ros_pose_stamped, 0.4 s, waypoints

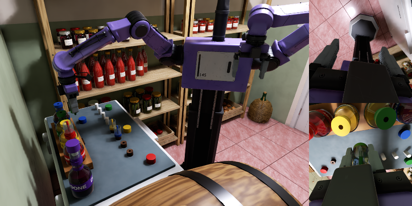R 432 -627 1073, 0 1 -100, -72 -69 0, 35. L 321 102 1239, 0 0 -100, 0 -100 0, 94. Base. Camera 1154 -123 1522, -87 -16 -47, -18 98 0
right_pose: {position: {x: 0.4322, y: -0.6271, z: 1.0727}, orientation: {x: -0.920, y: 0.391, z: 0.004, w: 0.003}}
right_gripper: {position: 0.0348}
left_pose: {position: {x: 0.3212, y: 0.1023, z: 1.2386}, orientation: {x: 1.000, y: 0.000, z: 0.000, w: 0.001}}
left_gripper: {position: 0.0940}
base: {forward: 0.0000, left: 0.0000, turn_left: 0.000}

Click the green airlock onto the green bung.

right_pose: {position: {x: 0.4216, y: -0.7063, z: 1.0784}, orientation: {x: -0.913, y: 0.409, z: 0.000, w: -0.001}}
right_gripper: {position: 0.0200}
left_pose: {position: {x: 0.3209, y: 0.1024, z: 1.2387}, orientation: {x: 1.000, y: 0.000, z: 0.000, w: 0.000}}
